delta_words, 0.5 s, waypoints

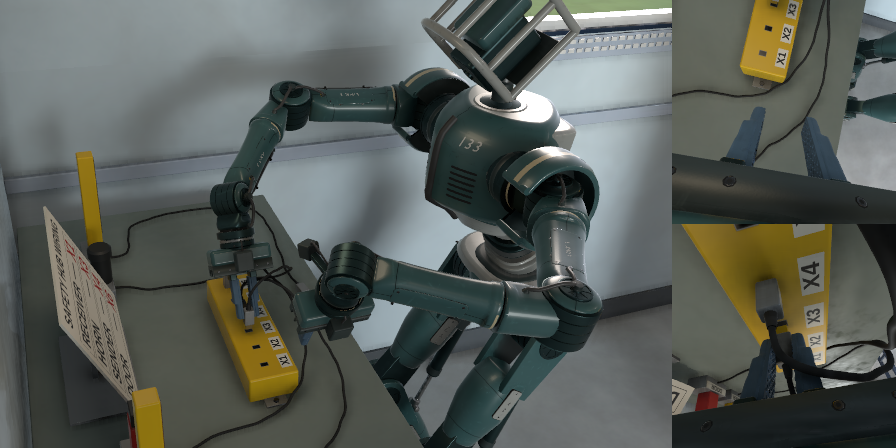R -119 865 1147, 19 87 -45, 93 -1 37, 17. L 13 754 950, -18 87 45, 93 -1 38, 38. Base. Camera 1775, 3 50 86, 100 -5 0

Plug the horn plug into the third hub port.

R down 10 close 17 L away 1 tipaway 0 B500500500
